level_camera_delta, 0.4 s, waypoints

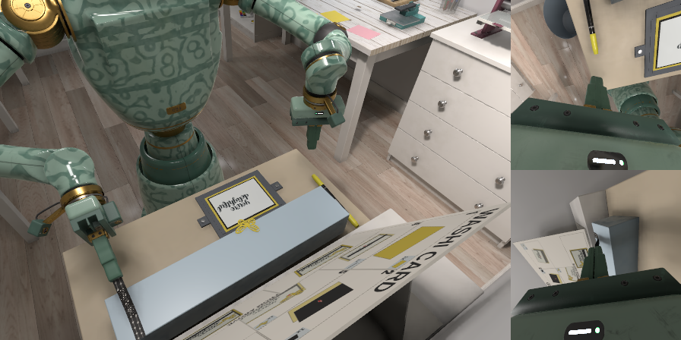R -235 509 247, 50 37 -79, -20 93 31, 0. L 135 530 589, 1 100 -1, -100 1 -6, 0. Base. Camera 616, 0 73 69, 100 0 0

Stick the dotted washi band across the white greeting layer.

R514438479512499508500 L500500500 B500500500
